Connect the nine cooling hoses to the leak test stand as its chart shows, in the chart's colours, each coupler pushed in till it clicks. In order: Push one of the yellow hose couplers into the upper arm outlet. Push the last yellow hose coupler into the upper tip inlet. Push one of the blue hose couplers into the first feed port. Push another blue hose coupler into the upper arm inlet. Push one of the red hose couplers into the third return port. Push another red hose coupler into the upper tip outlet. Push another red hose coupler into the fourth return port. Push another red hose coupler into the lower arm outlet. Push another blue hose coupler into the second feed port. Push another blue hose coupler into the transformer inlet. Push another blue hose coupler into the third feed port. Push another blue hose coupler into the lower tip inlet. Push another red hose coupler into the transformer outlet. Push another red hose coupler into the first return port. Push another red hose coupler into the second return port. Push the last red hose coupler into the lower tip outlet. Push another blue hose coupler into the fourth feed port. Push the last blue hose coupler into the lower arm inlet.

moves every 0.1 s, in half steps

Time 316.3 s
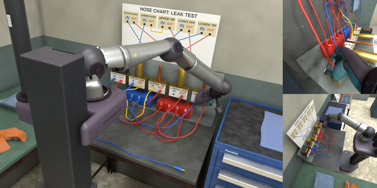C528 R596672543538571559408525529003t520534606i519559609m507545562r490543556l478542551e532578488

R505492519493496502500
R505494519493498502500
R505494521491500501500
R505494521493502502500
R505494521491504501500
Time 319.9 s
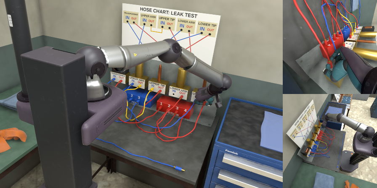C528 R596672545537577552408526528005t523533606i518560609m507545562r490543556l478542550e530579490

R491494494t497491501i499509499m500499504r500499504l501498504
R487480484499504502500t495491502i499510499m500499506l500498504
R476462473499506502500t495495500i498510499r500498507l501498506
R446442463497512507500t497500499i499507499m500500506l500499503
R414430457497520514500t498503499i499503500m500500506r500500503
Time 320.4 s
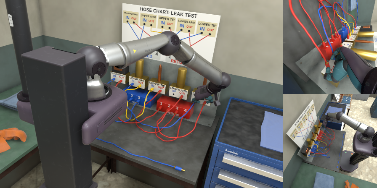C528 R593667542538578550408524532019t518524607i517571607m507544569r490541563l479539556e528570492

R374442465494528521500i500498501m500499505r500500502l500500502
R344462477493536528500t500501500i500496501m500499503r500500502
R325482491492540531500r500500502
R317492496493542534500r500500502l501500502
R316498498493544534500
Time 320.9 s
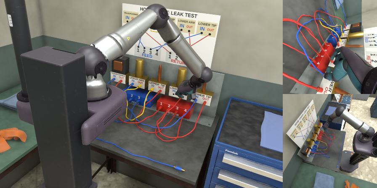C528 R565660538535585539415511551014t517526606i517568608m507543574r490541565l478539558e514546499

R315498500493544534500
R317500501491544533500
R317500501491542533500
R318500499491542533500
R320500500493544534500
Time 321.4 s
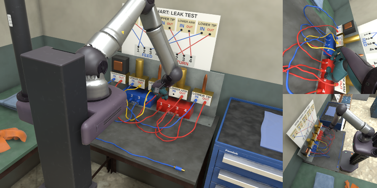C528 R530661539524593526433497574014t517526606i517568608m507543574r490541566l479539560e500533502

R320500500493544534500
R320500498493544534500
R320500498493542534500
R320500498493542534500
R320502498493544534500
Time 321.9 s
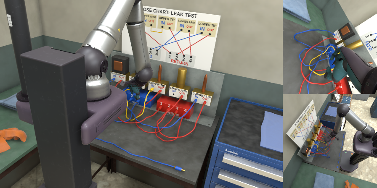C528 R494661540509598517459488590014t517526606i517568608m507543574r490541566l479539560e488527504

R321502496492544531500
R321502496492544531500
R323502497494544532500
R323502497493544534500
R324504495493544534500e388512518
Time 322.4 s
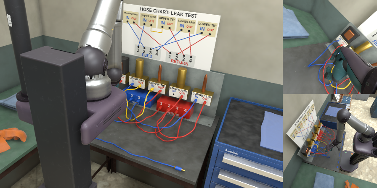C528 R462662540493599513487486598014t517526606i517568608m507543574r490541566l479539560e471527508

R326510489493544534500e386520517
R331522483493546534500
R355554464492548536500
R385590444492550536500
R418618425493546534500
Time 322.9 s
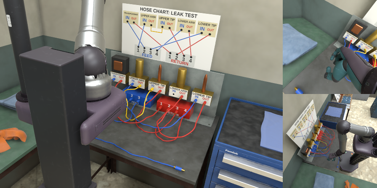C528 R427668537472595514523493597014t517526606i517568608m507543574r490541566l479539560e452537514

R440626412495542530500
R453612406495534524500
R459588407495524517500
R466556422498514510500
R475534438
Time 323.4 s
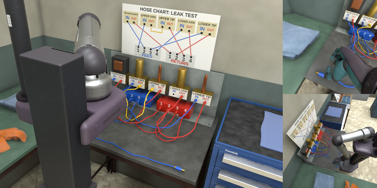C528 R416688521461591518544501590014t517526606i517568608m507543574r490541566l479539560e444566522

R483516461
hold
hold
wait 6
R503498497
hold
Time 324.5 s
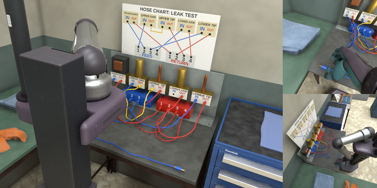C528 R414691516461590518545501589014t517526606i517568608m507543574r490541566l479539560e442571522

hold
hold
hold
R497514497
R491532496502500501500
R486552497
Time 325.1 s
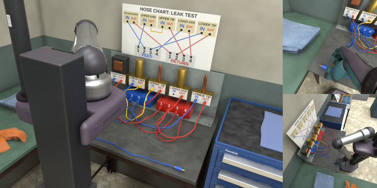C528 R414691516461590518545501589014t517526606i517568608m507543574r490541566l479539560e441572522

R484560496504500501500
R488556497
R493546497
R496528499
R499516497
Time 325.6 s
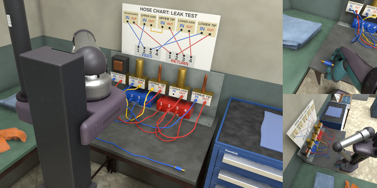C528 R412702516460590520545500589014t517526606i517568608m507543574r490541566l479539560e439583522

hold
hold
hold
Rt500504500i501495500
hold
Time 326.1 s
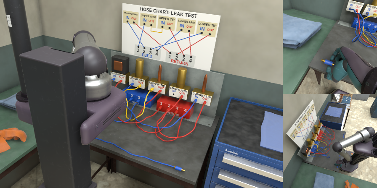C528 R411703516460590520545500589014t518527606i517567608m507543574r490541566l479539560e439583521

Rt500504500i501495500
Ri501495500
Rt500502500i500495500
Rt500502500i500495500
Rt500503500i499500500
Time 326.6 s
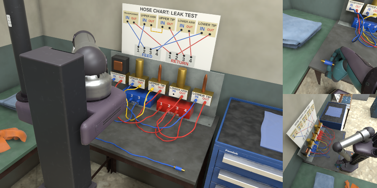C528 R411703516460590520545500589005t518531607i518559608m507543574r490541566l479539560e439583521

Rt500503498i501496498r500500499
Rt501511495i502489494m500500498r500500497l500500498
Rt502517491i504482490m500500497
R501498498t501514493i503486492m500500497r500500497l501500497
Rt501511495i502489494m500500497r500500497
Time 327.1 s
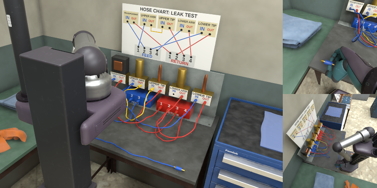C528 R411703516460590520545500589002t518533606i518557607m507543571r490541563l479539557e439584521

Rt501508497i502491496m500500497l501501497
Rm500500497r500500497
Rm500500497l500500498
Rm500500497r500501497l500500498
hold
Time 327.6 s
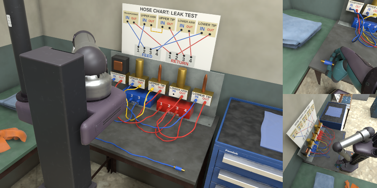C528 R411703516460590520545500589003t518533607i519558608m507543566r490541559l479540553e439583521

Rm500500497r500501497l500501498
hold
hold
Rm500501499r500501499l500501499
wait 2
R512480509500502500500
R522460521500506500500
R541430538499512502500
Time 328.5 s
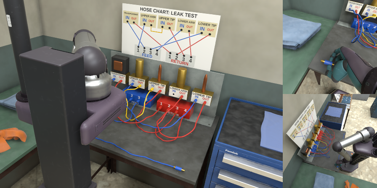C528 R413701517461590520546500589003t518533607i519558608m507544563r490542556l478542551e440581522

R557408546499520504500
R570394547497530507500e571378504
R580390542496538509500
R583392535494544509500
R585396529494550509500
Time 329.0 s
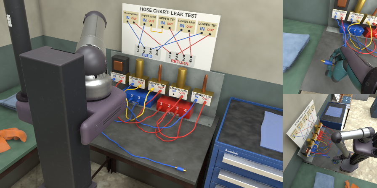C528 R425682526461588526562504578003t518533607i519558608m507544563r490542556l478542551e453559522

R585404529494552510500t501509495i501490494m500501500r499501499
R586412532496552511500i501491495
R590428538496552511500t501508496
R592442545496550509500
R597458553494552510500
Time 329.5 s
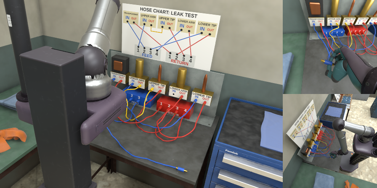C528 R442666534466587535584512553004t518533606i519558608m507545563r489543556l478542551e468540516

R600470563494552510500
R605480567494552510500
R607486568494552510500
R609488562496552509500
R612490559496552509500
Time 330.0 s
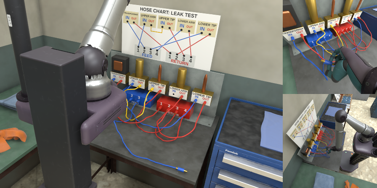C528 R460662545472587542595519524004t518533606i519558608m507545563r489543556l478542551e479531509

R616494550496552511500
R621496543496552511500
R622496540496550511500
R623498536494550510500
R623502536494550510500
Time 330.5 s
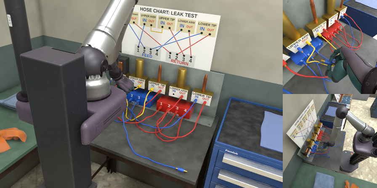C528 R486662556483586547595526486004t518533606i519558608m507545563r489543556l478542551e487530506

R623510536494550510500
R614538538496546509500
R599570539497540507500
R572604535
R548626532499514502500t501509495i501490494
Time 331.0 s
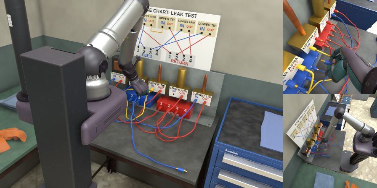C528 R506668563491587549586531460004t518533606i519558608m507545563r489543556l478542551e497540508

R526630526t502511495i502488493
R515620521500502500500t501514493i502486492
R509596514t501516491i501484490
R505572510t502518490i499483489
R504550506t503519489i502481488
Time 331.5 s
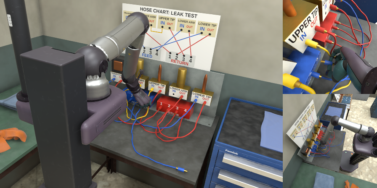C528 R511691568493587548585531456003t517533606i520557608m507545563r489543556l478542551e498560514

R503534503
R502520501
hold
hold
hold
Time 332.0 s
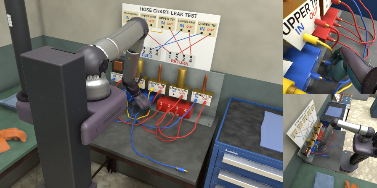C528 R511696569493587548585531456003t517533606i518557608m507545563r489543556l478542551e498565515

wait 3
R502498505504506500500
R503498510508512497500
R504498512
R505498510
R505498510
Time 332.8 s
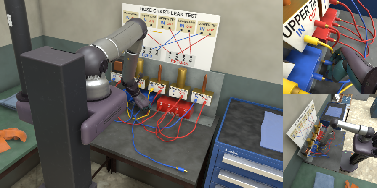C528 R512696570497586551583531453003t517533606i518557608m507545563r489543556l478542551e496566516

R505498509t502516492i503485491m500500499
R505500509502500501500t501511495i502489494r500501499l500501499
R506498507t502509496i502490495
R503498508
R504496506
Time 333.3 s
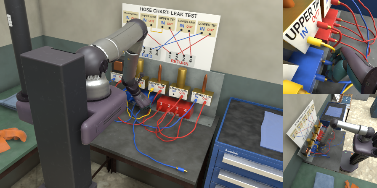C528 R513696572497586552583531453003t517533607i518558608m507545562r490544555l478543550e497567516

Rt502512494i503488493l501499501
Rt502514493i503486492m500500501r500500501
R502498505t502515491i501484490
Rt503517491i499483489
Rt504518490i503481488
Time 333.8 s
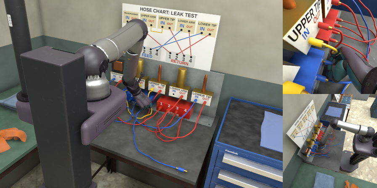C528 R513696573497586552583531453003t516534606i519558608m507545563r490544556l478542551e497567516

Rt504519489i504480487
Rt504521488i504479486
R504496506505502498500t505524484i506476482
R506496513511506494500t505525484
R508494518516510491500
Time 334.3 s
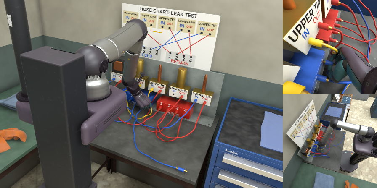C528 R513696573499585553582531453002t515534606i518558608m507545563r490544556l478542551e496567516

R507494520519510490500
R507494520519510490500
R507492520516508491500
R509492521509506493500
R512490520503504499500
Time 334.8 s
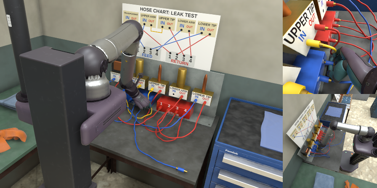C528 R514696575507579561581531450002t513535606i518558608m507545563r490544556l478542551e492569518

R512490520497502501500
R512490520495498502500
R512490520494496504500
R512490520494496504500
R512492520494496504500
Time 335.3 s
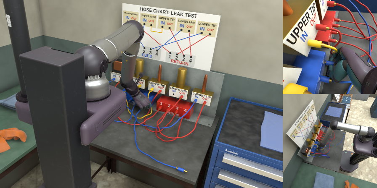C528 R514696575505581558580531449002t512535605i518558608m507545563r490544556l478542551e493569518

R512492520494496504500
R512492520495496502500
hold
hold
R510492519500498500500
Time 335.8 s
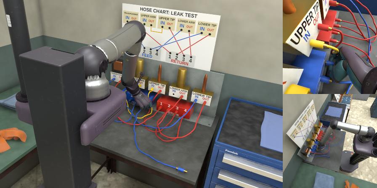C528 R514696575503583555580531449001t512535605i518558608m507545563r490544556l478542551e495569517

hold
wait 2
R512494520
hold
R512492520497498501500
R513490520494498504500
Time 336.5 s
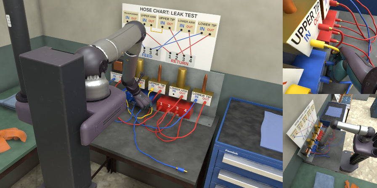C528 R514696575503584555580531449001t511535605i518558608m507545563r490544556l478542551e495569517

R511490521494502504500
R509492521497504501500
R509494521505504498500
R509498521511502494500
R512498520513496494500
